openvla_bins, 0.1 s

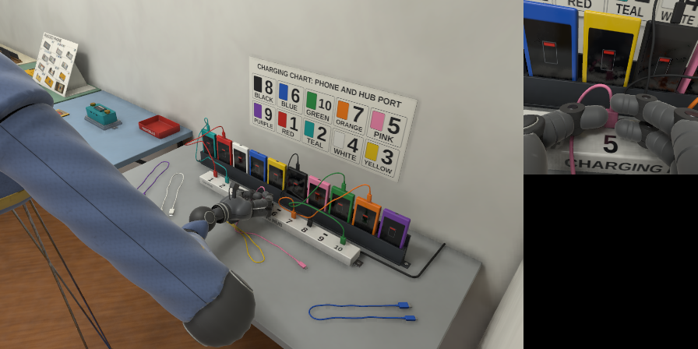R 8 75 1276, 67 -20 72, 74 31 -60, 4, tips 0 -15 159, 15 9 162, -15 16 162. Base. Camera 1661, 1 -84 -54

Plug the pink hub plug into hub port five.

128 126 127 128 128 128 0 128 120 133 128 137 132 128 135 132 128 128 128
